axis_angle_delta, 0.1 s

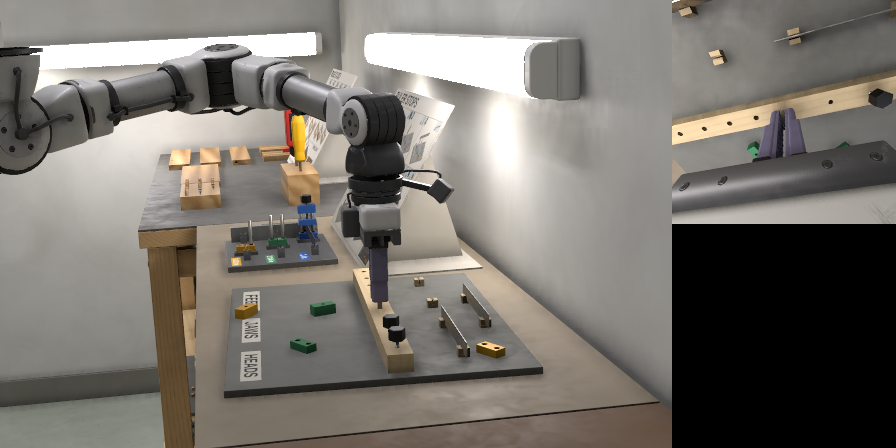R 717 -121 54, -1 0 -100, -6 -100 0, 5. Base. Camera 511 -1314 404, 12 97 -21, 99 -14 -5

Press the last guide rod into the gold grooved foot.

position: -0.1 0.2 2.1; rotation: -0.55 -0.83 0.09 0.1; gripper: 0.0
base: 0.0 0.0 0.0
